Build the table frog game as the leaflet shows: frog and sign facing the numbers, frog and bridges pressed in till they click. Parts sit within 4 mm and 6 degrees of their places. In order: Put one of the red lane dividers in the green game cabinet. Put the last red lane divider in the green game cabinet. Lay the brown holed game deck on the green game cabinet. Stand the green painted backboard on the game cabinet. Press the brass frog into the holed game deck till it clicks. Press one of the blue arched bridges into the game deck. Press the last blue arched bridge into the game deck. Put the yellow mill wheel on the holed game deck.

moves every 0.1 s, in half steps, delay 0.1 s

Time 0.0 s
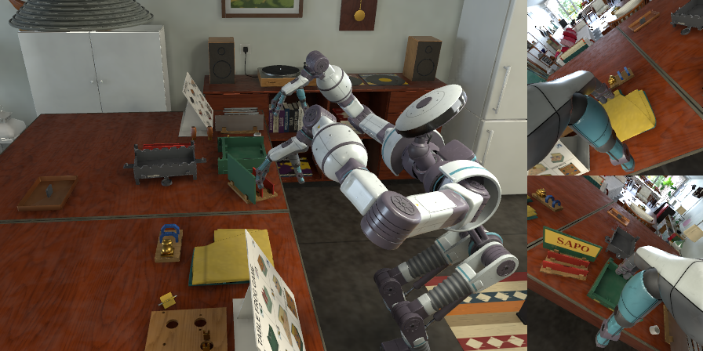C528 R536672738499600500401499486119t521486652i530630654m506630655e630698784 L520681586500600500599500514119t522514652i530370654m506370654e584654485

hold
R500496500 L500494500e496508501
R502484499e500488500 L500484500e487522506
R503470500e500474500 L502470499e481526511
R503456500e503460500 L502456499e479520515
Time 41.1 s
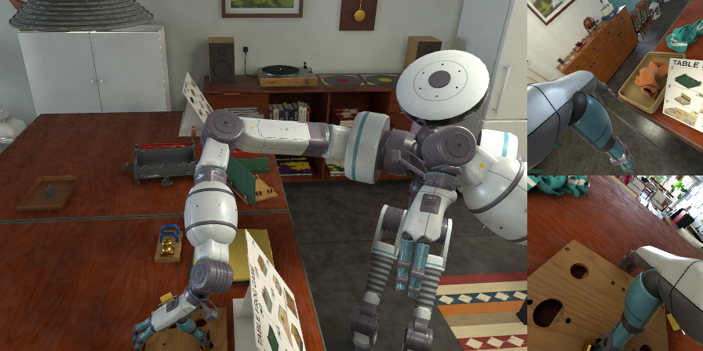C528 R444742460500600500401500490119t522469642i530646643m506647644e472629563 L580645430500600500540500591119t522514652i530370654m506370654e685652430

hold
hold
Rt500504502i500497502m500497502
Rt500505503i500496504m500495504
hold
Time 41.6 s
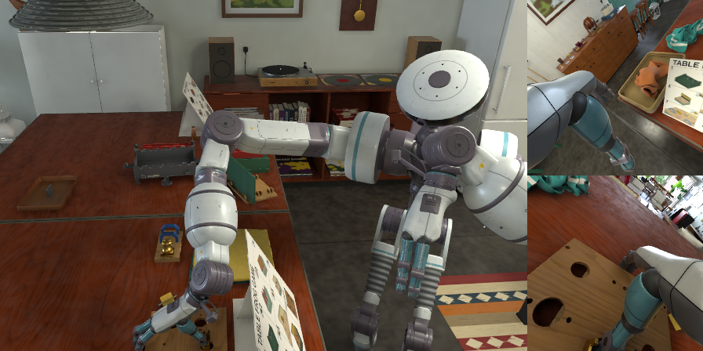C528 R444743460500600500401500490119t522471643i530645644m506645645e472629562 L580645430500600500540500591119t522514652i530370654m506370654e685652430

Rt500502501i500495503m500495503
Rt500497498i500493504m500495503
Ri500493504m500495503
Ri501500500m500496503
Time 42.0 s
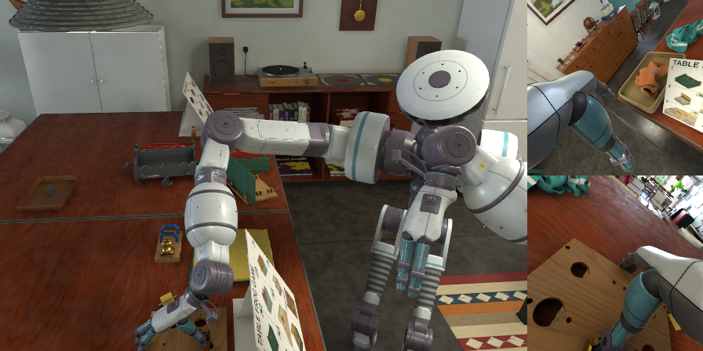C528 R444743460500600500401500490119t521472644i530640647m506640648e472629562 L580645430500600500540500591119t522514652i530370654m506370654e685652430

Ri500501499m500495503
Rm500495503
Rt500503501i500497502m500499500
Rt500508503i500492503m500497499
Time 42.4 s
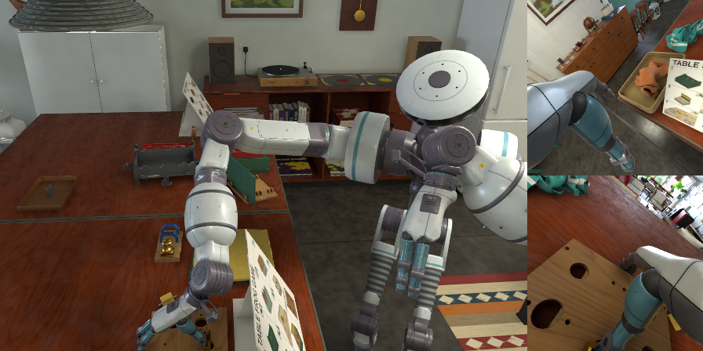C528 R444743460500600500401500490119t522469642i530640648m506636652e472629562 L580645430500600500540500591119t522514652i530370654m506370654e685652430

Rt500513505i500489504m500495500
Rt500512505i500489504m500494501
Rm500493502
Rt500509503m500492501
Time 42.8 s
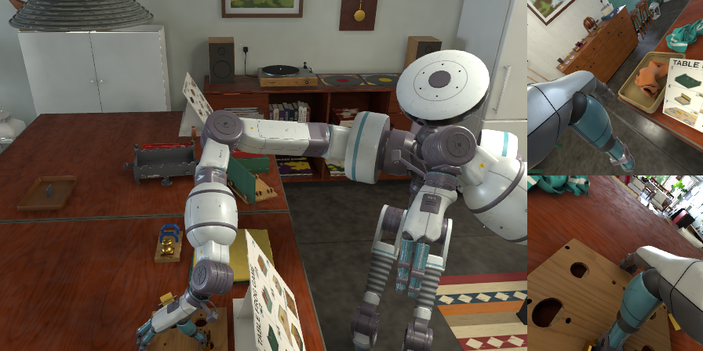C528 R444743460500600500401500490119t522475645i530639649m506637651e472629563 L580645430500600500540500591119t522514652i530370654m506370654e685652430

Ri499488504
hold
R499492498
R500476500
R500452500t498507502i500488504
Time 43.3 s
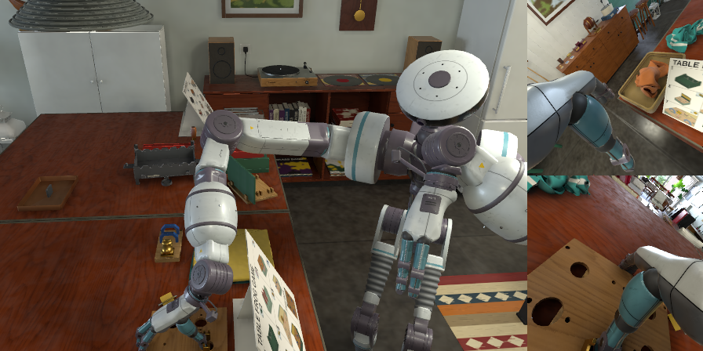C528 R444743460500600499401500490119t522475645i530639649m506637651e472629563 L580645430500600500540500591119t522514652i530370654m506370654e685652430

R500426500
R495402510500498500500
R488392532502494499500
R475398561502490499500
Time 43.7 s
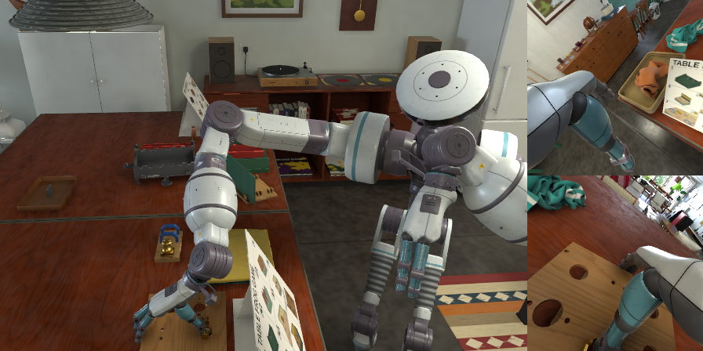C528 R444727461499600499401499489119t523475645i530638649m506636651e472623568 L580645429500600500540500591119t522514652i530370654m506370654e685652430

R464416587500486497500
R455436604500484497500e487526648
R452452613500484497500t497506502m501492502e491552655
R451462615502482499500
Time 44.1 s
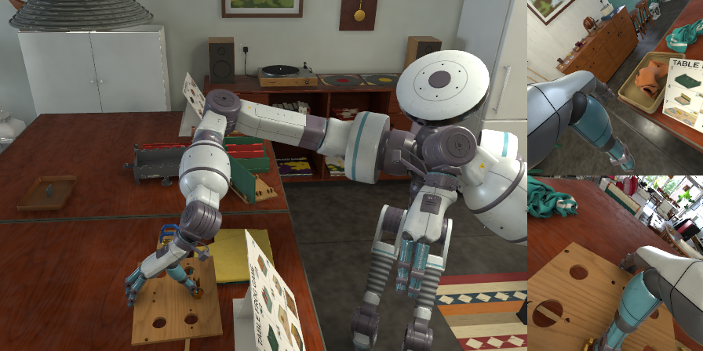C528 R436710479499600499402499479119t522475645i530638649m506636651e469622593 L580645430500600500540500591119t522514652i530370654m506370654e685652430

R450470617502482499500
R451476615502480499500
R450478617500482497500
R450482620500482497500
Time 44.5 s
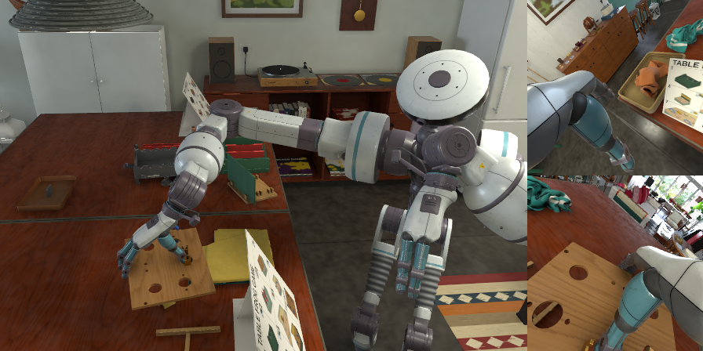C528 R425704502499600500406499466119t521474645i530638649m506636651e470639623 L580645430500600500540500591119t522514652i530370654m506370654e685652430

R450484620502482499500
R450484617502480499500
R450480617502480499500e545604559
R450480617502482499500e544582552
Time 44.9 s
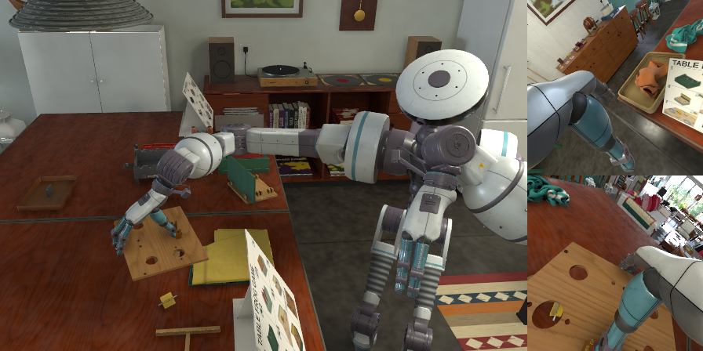C528 R414701527500600499411500454119t521474645i530638649m506636651e478668644 L580645430500600500540500591119t522514652i530370654m506370654e685652430

R450480617502482499500t498506501m500492502e539566540
R453482608502484499500e532548531
R459484593502486499500
R469488571503488500500
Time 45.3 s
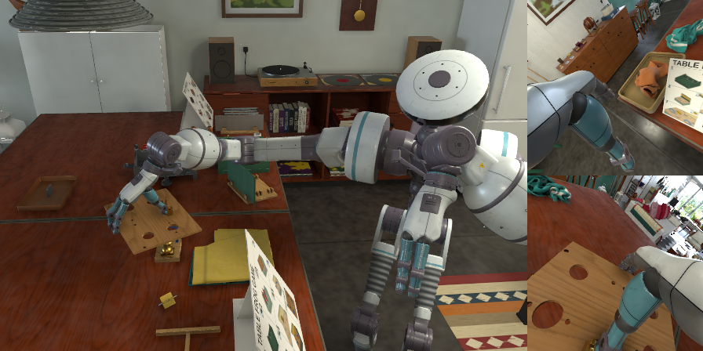C528 R404697550500600499418499443119t521474645i530638649m506636652e487683652 L580645430500600500540500591119t522514652i530370654m506370654e685652430

R478488548503492500500
R487492527503496500500
R493494511
hold
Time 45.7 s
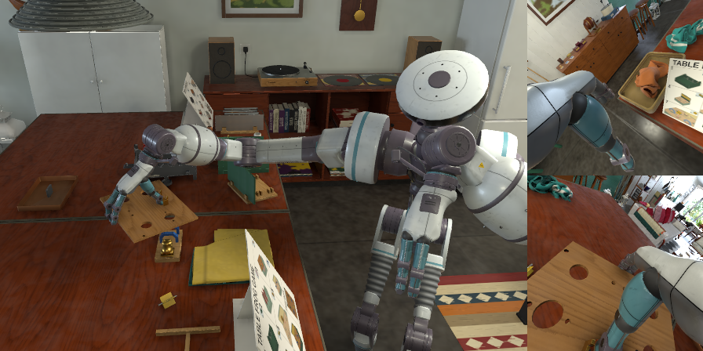C528 R400696559500600500421500439119t521474645i530638649m506636652e489687655 L580645430500600500540500591119t522514652i530370654m506370654e685652430

Rt500505502m500491502
hold
B499499497
B496495488
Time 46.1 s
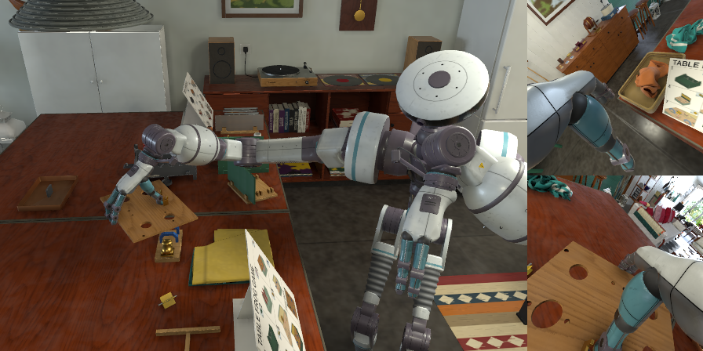C528 R400696559500600500421500439119t522473645i530637649m506635652e489686655 L580645430500600500540500591119t522514652i530370654m506370654e685652430

B491490475
B485485461
B480480449
Rt497507501m501493501 B476476438
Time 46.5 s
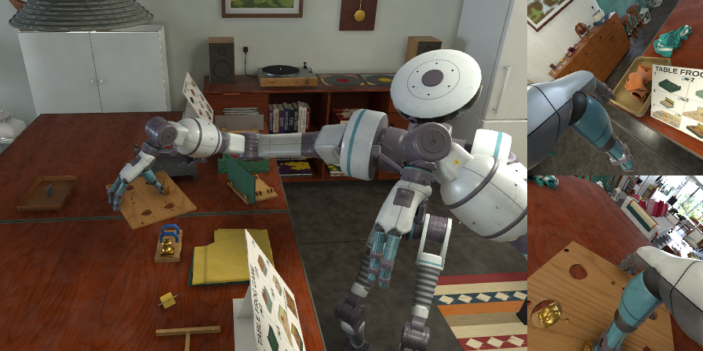C528 R396696583499600501416500446119t523473645i530637649m506635652e492686668 L566646440500600500548500588119t522514652i530370654m506370654e673652432

B473473430
B470471424
B468470420
B468469419
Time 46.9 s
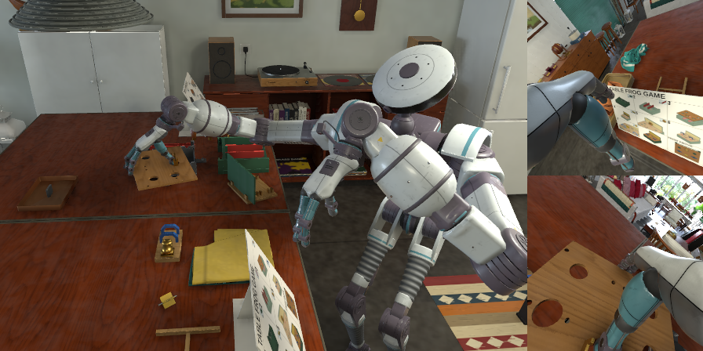C528 R394696639500600500408500461119t522475645i530638649m506636652e505686710 L536645469500600500562500578119t522514652i530370654m506370654e638652443

B469470420
R503496500 B470471424
B472474430
B476477438
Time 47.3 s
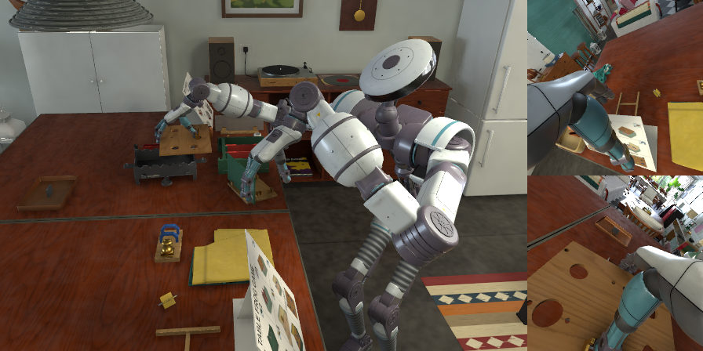C528 R409696719500600500401500485119t522475645i530638649m506636652e530687754 L504645519501600499580500560119t522514652i530370654m506370654e600652465

B480481448
B485485460
Ri499487504m500491501 B490489474
B496494487
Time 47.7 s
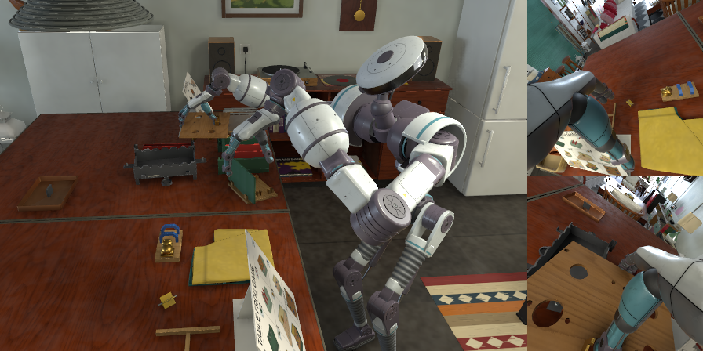C528 R426696761499600499400499499119t522475645i530638649m506636652e554687781 L493645549500600499587500549119t522514652i530370654m506370654e577652484

B499496493
B500494489
B499488478
B498482466
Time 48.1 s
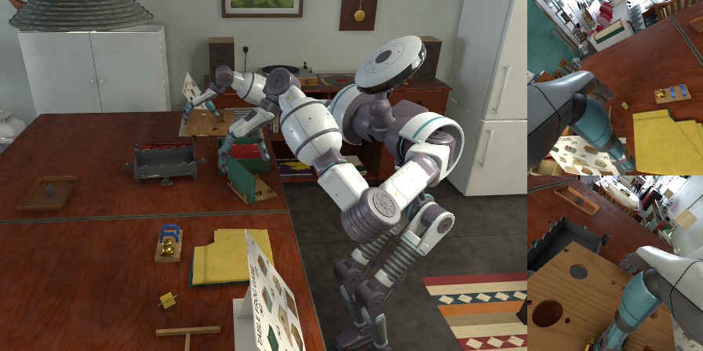C528 R429695768500600501400500502119t522475645i530638649m506636651e558686786 L489646553500600500589500546119t522514652i530370654m506370654e572652489

B497476456
B497472448
B496468441
B495466436
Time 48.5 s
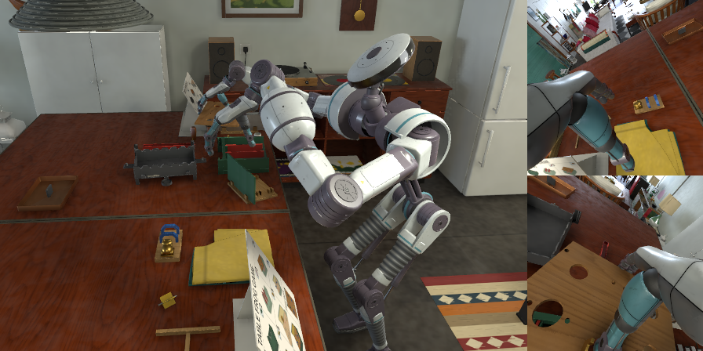C528 R444696804500600500401500515119t522475645i530638649m506636651e572686803 L476645584500600500594500534119t522514652i530370654m506370654e552652505

B495463432
B495462429
B495462428
B494462429
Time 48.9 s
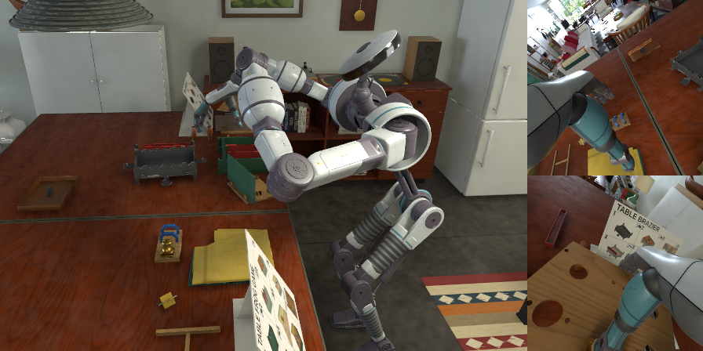C528 R475696853500600500406500534119t522475645i530638649m506636651e600686826 L463645631500600500599500515119t522514652i530370654m506370654e523652538

B495463432
B495466436
B496469441
B497473448
